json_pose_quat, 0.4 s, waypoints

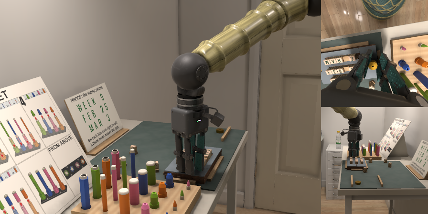R 537 184 831, 0 0 -100, -24 97 0, 23. Camera -220 688 1236, 84 -47 -27, -49 -87 -3
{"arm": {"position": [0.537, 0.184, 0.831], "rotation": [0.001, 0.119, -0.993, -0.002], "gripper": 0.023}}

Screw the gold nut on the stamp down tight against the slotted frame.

{"arm": {"position": [0.540, 0.196, 0.830], "rotation": [0.001, -0.294, -0.956, -0.002], "gripper": 0.021}}
